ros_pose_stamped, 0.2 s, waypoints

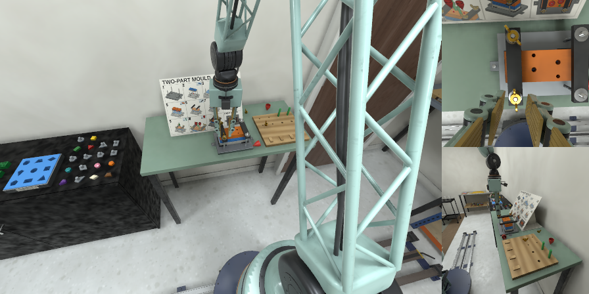R 627 62 146, 0 0 -100, -18 -98 0, 35. Camera 55 195 726, 63 -13 -76, -20 -98 0
pose: {position: {x: 0.6274, y: 0.0622, z: 0.1455}, orientation: {x: 0.996, y: -0.088, z: -0.001, w: 0.001}}
gripper: {position: 0.0350}

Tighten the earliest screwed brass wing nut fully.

pose: {position: {x: 0.6284, y: 0.0620, z: 0.1315}, orientation: {x: 0.996, y: -0.093, z: -0.001, w: 0.001}}
